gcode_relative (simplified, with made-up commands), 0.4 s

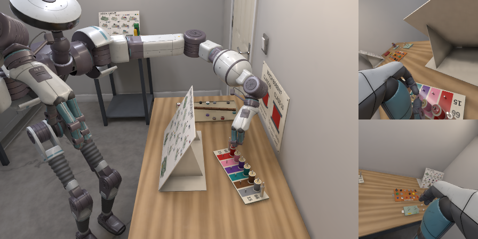R 637 -292 1269, 0 0 -100, 100 0 0, 119, tips 21 -14 152, 30 130 154, 6 130 155. L 780 346 896, 0 -6 -100, -23 97 -6, 3, tips 24 -41 133, 27 -74 136, 9 -55 84. Base. Camera 1231 -547 1643, -56 64 -53, 77 64 -4

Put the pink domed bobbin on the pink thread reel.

T2 G91 G1 X7.7 Y-8.0 Z-15.2 A0.0 B0.0 C0.1 S0.0
